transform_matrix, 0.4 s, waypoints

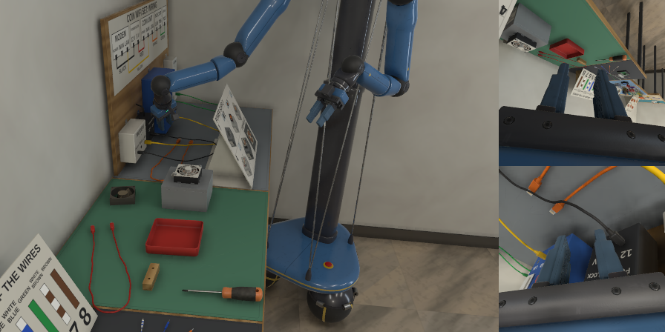R 465 -514 121, -38 -30 -88, 92 -16 -35, 34. L 426 122 298, 68 -18 -71, 26 96 0, 34. Base. Camera 1679 657 805, -76 -47 -46, -55 83 6
right matrix: 0.032 0.924 -0.380 0.465 0.941 -0.155 -0.299 -0.514 -0.336 -0.348 -0.875 0.121; gripper: 0.034
left matrix: -0.684 0.263 0.681 0.426 0.188 0.965 -0.183 0.122 -0.705 0.003 -0.709 0.298; gripper: 0.034
base: 0.000 0.000 0.000

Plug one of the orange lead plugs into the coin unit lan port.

right matrix: 0.430 0.795 -0.429 0.434 0.817 -0.544 -0.190 -0.512 -0.384 -0.269 -0.883 0.117
left matrix: -0.684 0.263 0.681 0.426 0.188 0.965 -0.183 0.121 -0.705 0.003 -0.709 0.298
